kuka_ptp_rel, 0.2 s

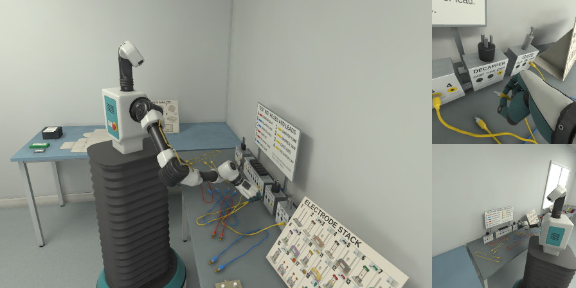R joints -27 58 102 6 -56 121, 372 -556 69, 42 8 -91, 19 -98 0, 0, tips 18 36 105, 19 56 108, 7 45 62, -11 43 55, -22 42 50. Torso joints 419. Base. Camera -600 -1321 846, 63 69 -37, 75 -66 4

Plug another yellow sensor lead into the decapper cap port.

PTP_REL {A1 5.35, A2 -4.73, A3 -2.07, A4 -1.67, A5 -8.63, A6 1.48}
